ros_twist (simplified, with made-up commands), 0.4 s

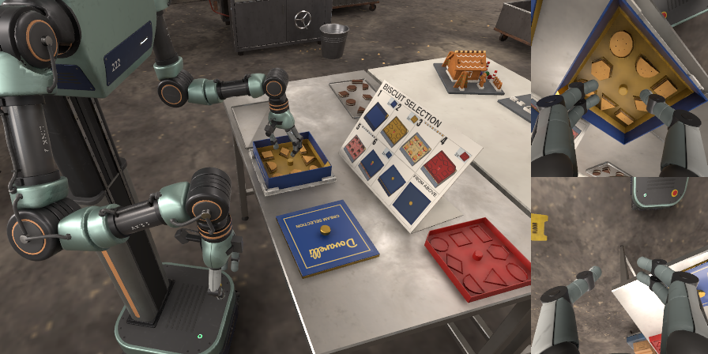R 402 -340 185, 0 0 -100, 0 100 0, 50, tips 0 -34 145, 12 33 146, -12 33 146. L 446 232 105, 11 0 -99, -89 43 -10, 58, tips 0 38 145, 12 -37 147, -12 -37 146. Base. Camera 584 -742 822, -16 74 -65, 98 18 -4

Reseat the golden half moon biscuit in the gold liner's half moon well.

right_twist: {linear: {x: 0.000, y: 0.000, z: 0.000}, angular: {x: 0.00, y: 0.00, z: 0.00}}
right_gripper: {position: 0.049}
right_thumb: {thumb_x: 0.000, thumb_y: 0.000, thumb_z: 0.000}
right_index: {index_x: 0.000, index_y: 0.000, index_z: 0.000}
right_middle: {middle_x: 0.000, middle_y: 0.000, middle_z: 0.000}
left_twist: {linear: {x: -0.113, y: 0.002, z: -0.043}, angular: {x: 0.07, y: 0.23, z: -1.03}}
left_gripper: {position: 0.058}
left_thumb: {thumb_x: 0.000, thumb_y: 0.000, thumb_z: 0.000}
left_index: {index_x: 0.000, index_y: 0.000, index_z: 0.000}
left_middle: {middle_x: 0.000, middle_y: 0.000, middle_z: 0.000}
cmd_vel: {linear: {x: 0.000, y: 0.000}, angular: {z: 0.000}}
